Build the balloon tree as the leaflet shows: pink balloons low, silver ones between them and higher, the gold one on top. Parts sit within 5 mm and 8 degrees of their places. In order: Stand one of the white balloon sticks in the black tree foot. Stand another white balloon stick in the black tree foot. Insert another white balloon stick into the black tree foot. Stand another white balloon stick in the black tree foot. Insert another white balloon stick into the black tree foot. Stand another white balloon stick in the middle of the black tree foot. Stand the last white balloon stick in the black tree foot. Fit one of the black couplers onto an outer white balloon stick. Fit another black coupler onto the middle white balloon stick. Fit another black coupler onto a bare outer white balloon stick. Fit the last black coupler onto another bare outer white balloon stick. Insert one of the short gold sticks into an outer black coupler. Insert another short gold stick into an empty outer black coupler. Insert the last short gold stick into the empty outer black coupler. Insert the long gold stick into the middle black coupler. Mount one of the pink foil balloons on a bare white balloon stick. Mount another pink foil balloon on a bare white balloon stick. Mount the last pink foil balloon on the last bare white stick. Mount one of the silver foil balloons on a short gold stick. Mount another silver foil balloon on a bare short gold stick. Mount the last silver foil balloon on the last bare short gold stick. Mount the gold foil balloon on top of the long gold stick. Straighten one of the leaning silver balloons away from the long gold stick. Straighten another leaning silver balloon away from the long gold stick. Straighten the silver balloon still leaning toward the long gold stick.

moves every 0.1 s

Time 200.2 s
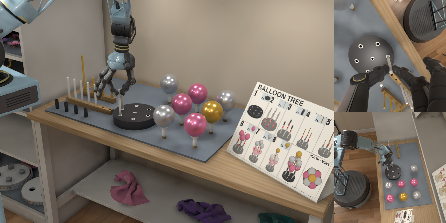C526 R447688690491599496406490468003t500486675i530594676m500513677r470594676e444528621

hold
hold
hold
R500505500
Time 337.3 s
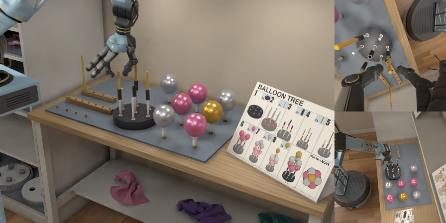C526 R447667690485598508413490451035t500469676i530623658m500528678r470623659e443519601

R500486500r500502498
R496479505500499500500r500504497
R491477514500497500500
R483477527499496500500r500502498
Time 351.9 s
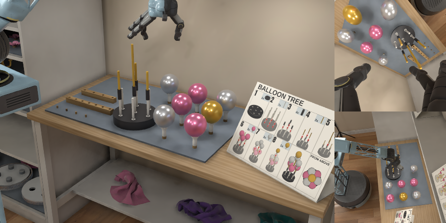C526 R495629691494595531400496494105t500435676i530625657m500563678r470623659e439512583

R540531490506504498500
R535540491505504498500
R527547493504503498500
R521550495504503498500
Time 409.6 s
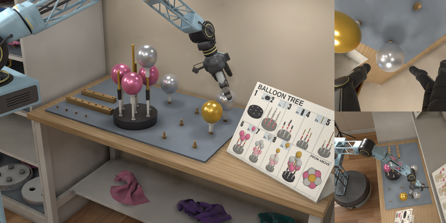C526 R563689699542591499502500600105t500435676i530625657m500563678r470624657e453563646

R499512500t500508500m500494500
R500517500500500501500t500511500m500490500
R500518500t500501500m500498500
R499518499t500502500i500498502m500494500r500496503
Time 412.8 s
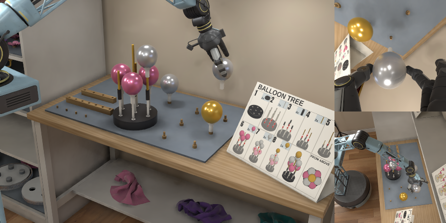C526 R556660698543590499504500600083t500444676i530616664m500550678r470616664e445544641

R474451500t500502500i500498501r500499501
R471453499499502501500i500501499m500499500r500502499
R468455498t500501500i500503498r500503498
R465458499500502501500i500504498r500503498
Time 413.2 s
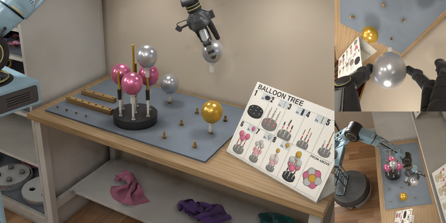C526 R543641698542591498505500600083t500444676i530617663m500550678r470617663e433527638

R463460498500502501500i500504498r500503498
R461462498r500503498
R459464498499502501500i500502498
R456466498r500501499
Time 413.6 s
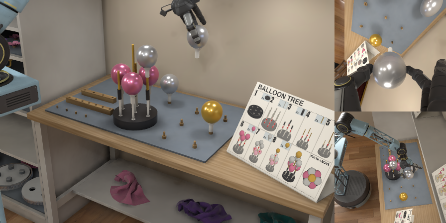C526 R527626696542591497508500600083t500444676i530619662m500550678r470621661e419513633

R455468498499502501500r500501499
R453471498500502500500
R452473498500503500500r500500499
R450475498r500499501
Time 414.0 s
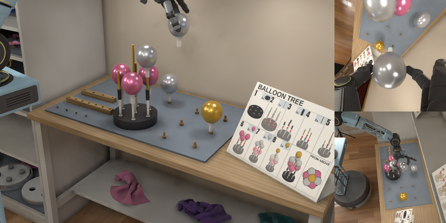C526 R507614695542590496511499599083t500444676i530618663m500550678r470621660e404502627

R450478498499502501500
R449481498499502501500
R448485498499503501500r500499500
R446488498r500501499
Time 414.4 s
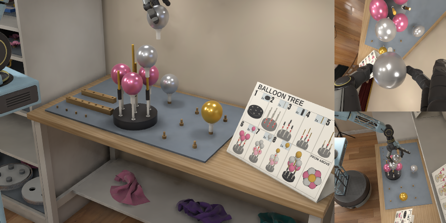C526 R488607693542590495513499599083t500444676i530618663m500550678r470620661e390494620

R445492498499502501500r500501499
R445497498500503501500r500499500
R446505498
R448513498499502501500
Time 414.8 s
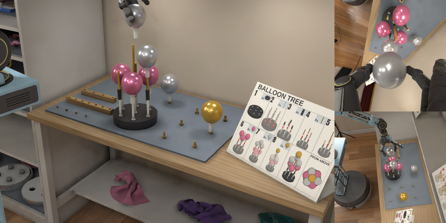C526 R463606692542591494516499599083t500444676i530618663m500550678r470619661e379489612

R452523498499502501500
R460531499499502501500t500502500
R471537499500502501500
R482537499
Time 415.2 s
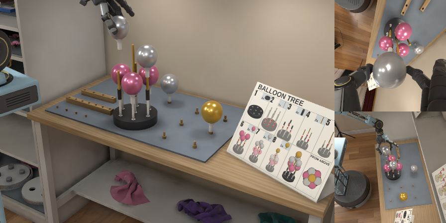C526 R448619690541591492519500598083t500444676i530618663m500550678r470619661e375488613

R491533499500501501500i500503497r500500501
R496526500
R499518500m500497500
R500510500
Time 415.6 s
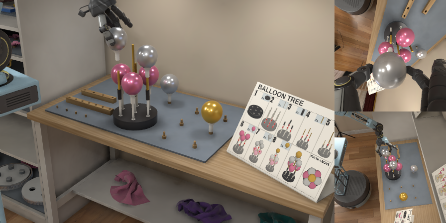C526 R446629690541591491520500598083t500444676i530616664m500550678r470619662e377490619

R500503500r500499501
Ri500505496m500498500
hold
Rt500501500r500501499
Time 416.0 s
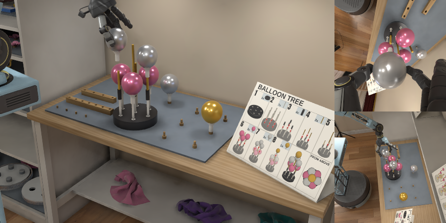C526 R446630690541591492520500598083t500444676i530619662m500550678r470619662e377491620

Ri500503497r500502498
hold
Rr500501499
hold
hold
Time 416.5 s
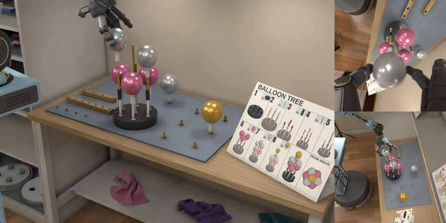C526 R446630690541591492520500598083t500444676i530617664m500550678r470620661e377491620

R500508500
R501516499
R501522499500500499500
R500522500501500499500
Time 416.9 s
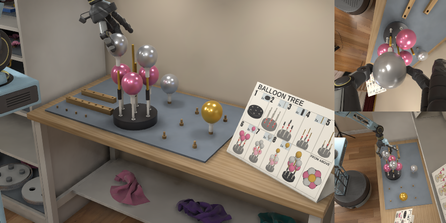C526 R447636690541591492520500598083t500444676i530617664m500550678r470620661e378492623

R499518500
R500513500
R500509500
R500506500
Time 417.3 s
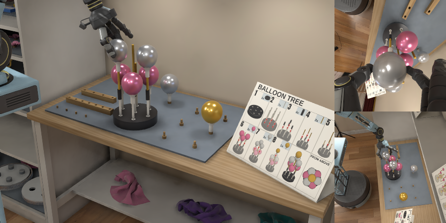C526 R447642690542591492520499598083t500444676i530617664m500550678r470620661e379494627

R500504499
hold
hold
hold
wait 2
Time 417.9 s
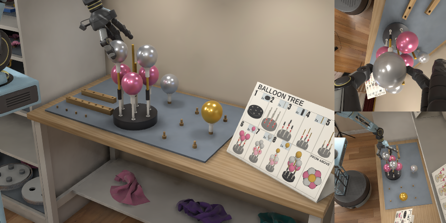C526 R447642690542591492520499598083t500444676i530617664m500550678r470620661e379494628

R500505500e504502502
R500510500e505504506
R500511500e504504507
R499507500
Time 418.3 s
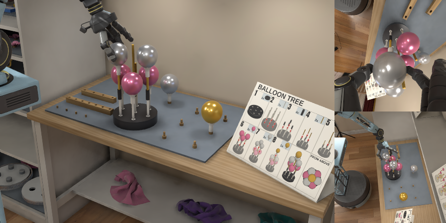C526 R447645690542591492520499598083t500444676i530617664m500550678r470620661e381495630

R497503497501500499500
R496501494503500498500
R496500493504500498500
R496499493504500498500
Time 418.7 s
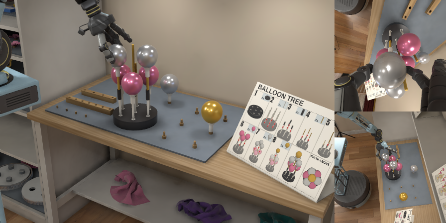C526 R445646688543590495520496598083t500444676i530617664m500550678r470620661e379495628

R496500494503500498500
R496500495503500498500
R500500499500500499500
R503499504498500501500
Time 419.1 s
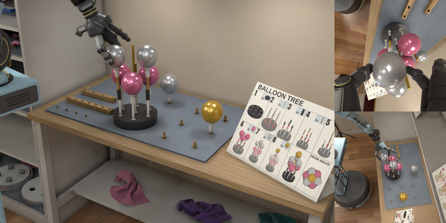C526 R444646687546589498520492598083t500444676i530617664m500550678r470620661e377493627

R505500507496500503500
R505500507496500503500
R504501505496500502500
R504501506497500502500
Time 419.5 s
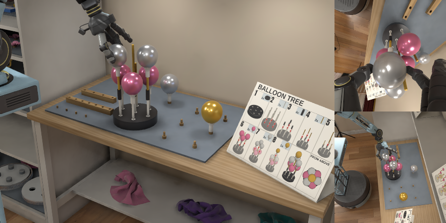C526 R446646689543590493520498598083t500444676i530617664m500550678r470620661e380495630

R503501505
R502501502499500501500
R500501501
R500500501
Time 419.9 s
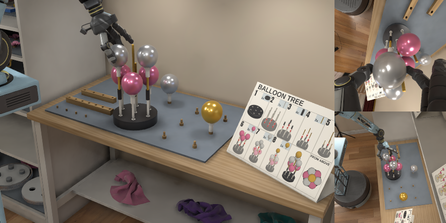C526 R447647690541591491520500598083t500444676i530617664m500550678r470620661e382496631

hold
hold
Ri500504497m500499500
Ri500502499
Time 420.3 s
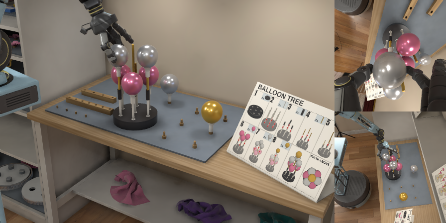C526 R447647691541591491520500598083t500444676i530618663m500550678r470620661e382496631

Rt500499500i500501500m500501500
Ri500499501
Rt500498500m500501500
Rt500498500m500501500
Rt500496500m500503500
Rt500497500
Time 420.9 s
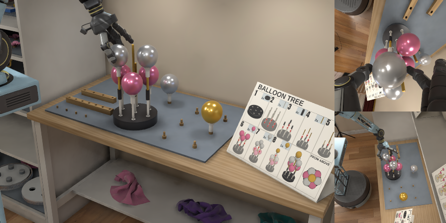C526 R447647691541591491520500598087t500441676i530618663m500552678r470620661e382496631

Rt500498500i500501500m500503500r500501500
Rt500501500i500504497m500503500r500502498
Ri500505495r500503497
Ri500506495r500503497
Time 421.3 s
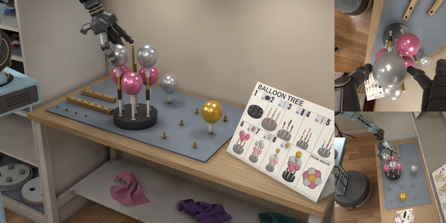C526 R447647691541591491520500598092t500440676i530620661m500556678r470619662e382496631

Ri500505496r500505496
hold
Ri500501499r500505496
Rt500498500m500503500r500502498
Rt500495500m500506500
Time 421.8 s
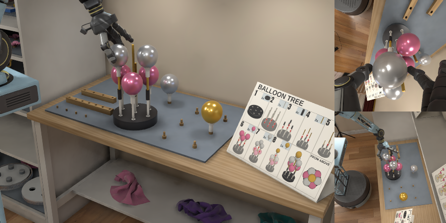C526 R447647691541591491520500598092t500441676i530624657m500556678r470624658e382496631

Rt500494500m500507500r500501499
Rr500503497
hold
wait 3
R500499500
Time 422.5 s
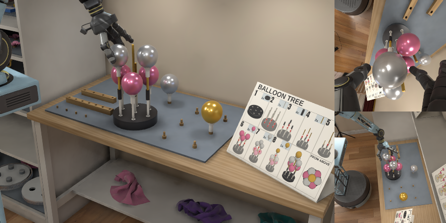C526 R447647691541591491520500598104t500435676i530624657m500563678r470622659e382496631

R500492500
R500484500
R501475500
R503469502500501500500
